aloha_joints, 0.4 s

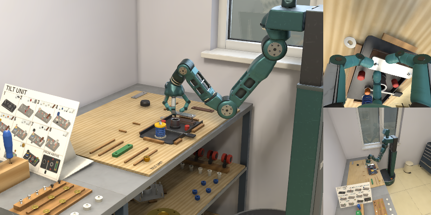R joints -23 28 113 -20 -107 -161, 487 139 832, -6 -1 -100, -99 13 6, 31, tips 0 -17 131, 25 14 137, -23 13 137. Torso joints 538. Base. Camera -613 2077 1629, 49 -81 -33, -85 -52 0
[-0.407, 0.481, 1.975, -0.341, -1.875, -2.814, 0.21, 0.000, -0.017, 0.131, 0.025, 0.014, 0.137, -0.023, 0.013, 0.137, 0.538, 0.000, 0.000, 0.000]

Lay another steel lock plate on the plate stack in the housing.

[-0.415, 0.418, 1.969, -0.349, -1.784, -2.786, 0.11, 0.000, -0.018, 0.132, 0.010, 0.006, 0.128, -0.008, 0.004, 0.127, 0.538, 0.000, 0.000, 0.000]
